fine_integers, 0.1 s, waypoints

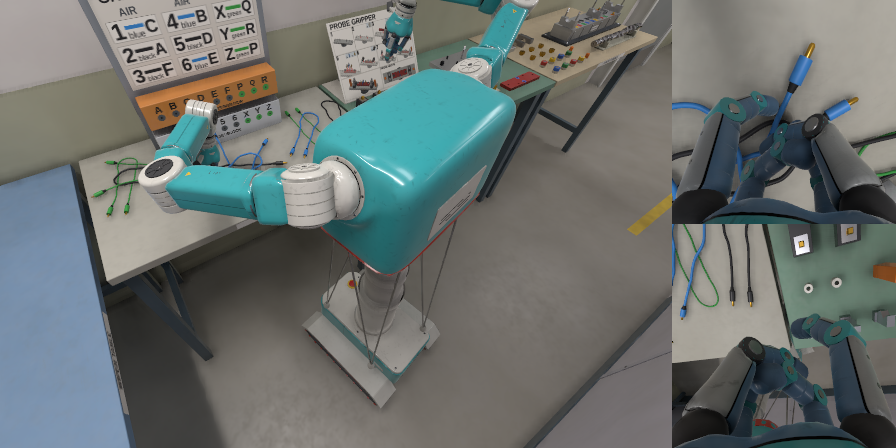R 382 -383 1113, 19 7 -98, -92 -33 -20, 0, tips 0 15 99, 17 0 123, 0 -15 76, -17 0 123. L 527 287 888, -2 26 -97, -4 97 26, 0, tips 0 -15 99, 15 0 123, 0 15 76, -15 0 123. Base. Camera -269 530 1597, 43 -45 -78, -71 -71 1
38198,-38283,111281,-24246,17076,-1714,0,0,1491,9904,1692,0,12321,0,-1544,7573,-1691,0,12321,52660,28663,88821,698,-31008,-4073,0,0,-1519,9873,1519,0,12296,0,1529,7612,-1513,0,12340,0,0,0

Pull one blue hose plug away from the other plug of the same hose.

38209,-38233,111335,-24264,16975,-1680,0,0,2331,8517,1620,0,12263,0,-1717,7875,-1619,0,12264,52700,28743,88034,664,-31004,-4078,0,0,-2291,8450,1545,0,12300,0,1742,7892,-1503,0,12343,55,0,0
